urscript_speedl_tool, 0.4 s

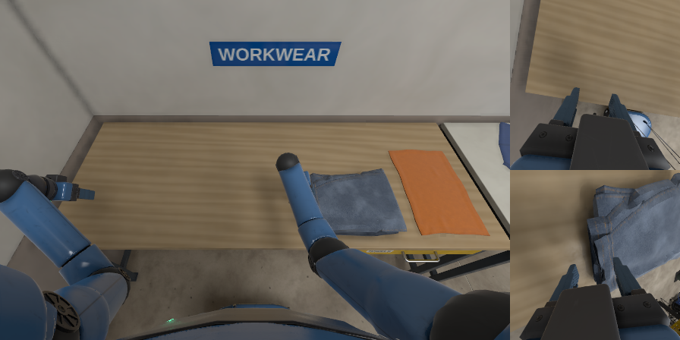R 193 821 463, 39 92 3, 92 -39 0, 66. L -551 650 360, 0 91 41, 100 0 0, 57. Base. Head 0 55. Camera 1750, 0 82 57, 100 0 0

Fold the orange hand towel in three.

speedl(in_tool([-0.003, -0.004, -0.046, 0.06, 0.03, -0.01]), a=5) # right
rq_move(77) # right
speedl(in_tool([0.000, 0.000, 0.000, 0.00, 0.00, 0.00]), a=5) # left
rq_move(101) # left
set_base([0.000, 0.000, 0.000])
set_head([0.00, 0.00])
